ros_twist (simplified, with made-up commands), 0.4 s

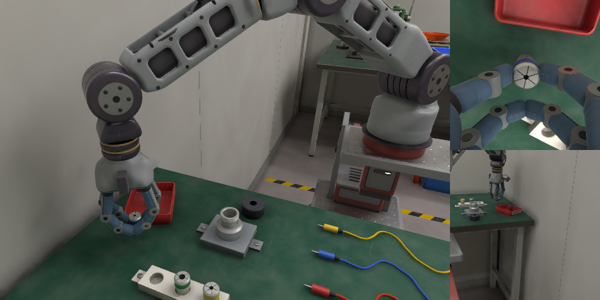R 857 -468 820, 0 0 -100, -58 81 0, 18, tips 18 -16 145, 18 18 146, -18 5 141, -18 -5 141. Base. Camera 1200 -150 1213, -82 -33 -48, -38 93 1

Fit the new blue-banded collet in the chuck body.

twist: {linear: {x: -0.036, y: 0.082, z: 0.139}, angular: {x: 0.00, y: 0.00, z: 0.00}}
gripper: {position: 0.003}
thumb: {thumb_x: 0.000, thumb_y: 0.002, thumb_z: 0.001}
index: {index_x: 0.000, index_y: -0.003, index_z: 0.001}
middle: {middle_x: 0.000, middle_y: -0.002, middle_z: -0.003}
ring: {ring_x: 0.000, ring_y: 0.003, ring_z: -0.003}
cmd_vel: {linear: {x: 0.000, y: 0.000}, angular: {z: 0.000}}
